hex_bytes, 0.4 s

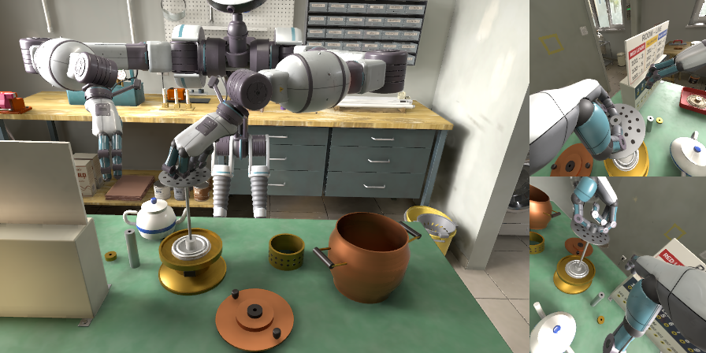R -381 389 859, 0 100 -1, 32 0 -95, 119, tips 22 -44 130, 29 160 130, 6 160 132. L -181 368 766, -31 93 21, 56 0 83, 7, tips 24 -38 133, 27 -75 135, 9 -56 78. Base. Camera 1482, 1 43 90, 100 -2 0

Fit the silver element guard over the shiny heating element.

83E9549DE7FE8016C00007FF8BA89880275A89A7FF7488A47DD80785C80B81A805FFF800800800800800800800800800800800800
